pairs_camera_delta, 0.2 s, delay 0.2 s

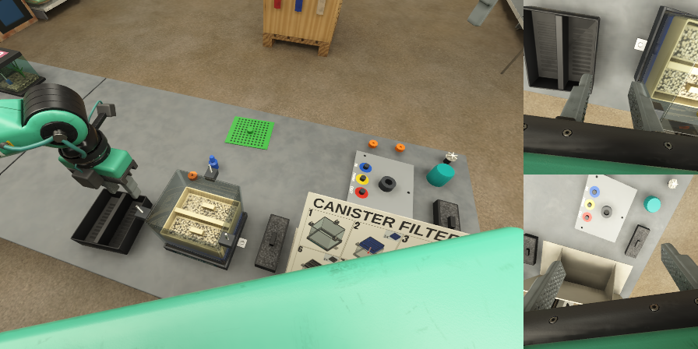R 384 -248 373, 0 56 83, 98 -16 11, 110. L -297 33 529, 0 57 83, 97 19 -13, 42. Base. Camera 635, 0 -56 -83

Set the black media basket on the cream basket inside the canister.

R: position x=-1 y=+0 z=-1 rotation rx=+0.0 ry=+0.1 rz=-0.1 | L: position x=-85 y=+51 z=+33 rotation rx=+0.2 ry=-1.2 rz=-1.5 | base forward=+0 left=+0 turn_left=+0.0
